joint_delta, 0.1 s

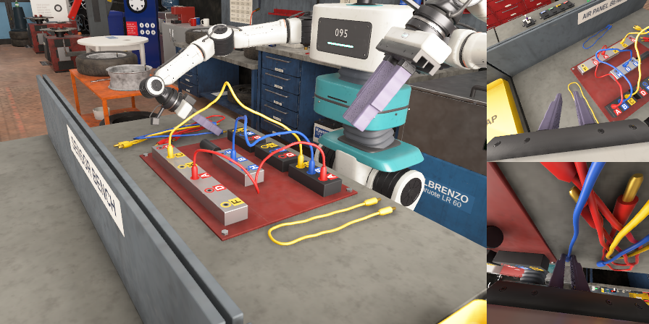R joints 85 27 -117 46 129 -113 26, 406 -275 900, -77 13 -63, -17 -99 0, 13. L joints 110 85 -85 109 99 -78 2, 482 384 1133, 51 -23 -83, -41 -91 0, 30. Torso joints 385. Base. Camera 1001 838 1342, -49 -77 -41, -85 53 1

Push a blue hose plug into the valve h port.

R581561489635510551569487 L500501500501500501500500 B500500500
